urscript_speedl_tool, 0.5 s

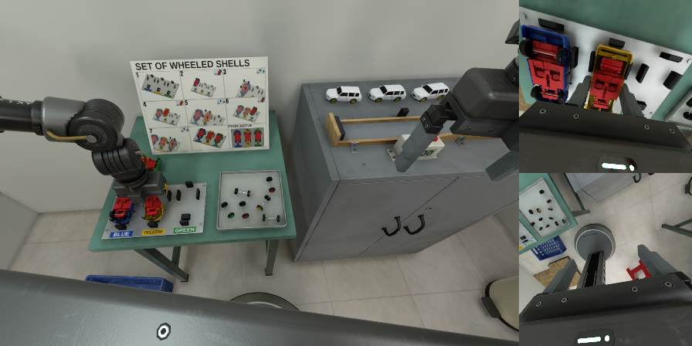R 254 235 180, 0 100 0, 99 0 -12, 110. L -306 580 310, 0 100 0, 100 0 7, 50. Camera 619, 0 81 58, 100 0 0

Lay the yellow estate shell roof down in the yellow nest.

speedl(in_tool([0.000, 0.000, 0.000, 0.00, 0.00, 0.00]), a=5) # right
rq_move(0) # right
speedl(in_tool([0.000, 0.000, 0.000, 0.00, 0.00, 0.00]), a=5) # left
rq_move(105) # left
